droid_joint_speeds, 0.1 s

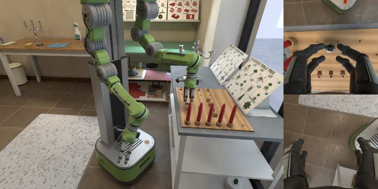R joints 8 -23 45 52 127 101 7, 340 -329 664, -20 -34 -92, -75 66 -8, 126, tips 18 -74 147, 18 74 147, -18 74 147, -18 -74 147. L joints -6 -27 72 52 41 -119 -13, 456 156 814, 0 -1 -100, -52 86 -1, 29, tips 18 22 147, 18 -22 146, -18 -22 147, -18 22 146. Torso joints 725. Base. Camera 850 -750 1379, -57 66 -49, 76 65 -1

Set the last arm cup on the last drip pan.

[0.00, 0.00, 0.00, 0.00, 0.00, 0.00, 0.00, 0.00, 0.000, 0.000, 0.000, 0.000, 0.000, 0.000, 0.000, 0.000, 0.000, 0.000, 0.000, 0.000, 0.00, 0.15, -0.30, -0.07, -0.17, 0.31, -0.17, 0.77, 0.000, 0.000, 0.000, 0.000, 0.000, 0.000, 0.000, 0.000, 0.000, 0.000, 0.000, 0.000, -0.001, 0.000, 0.000, 0.00]
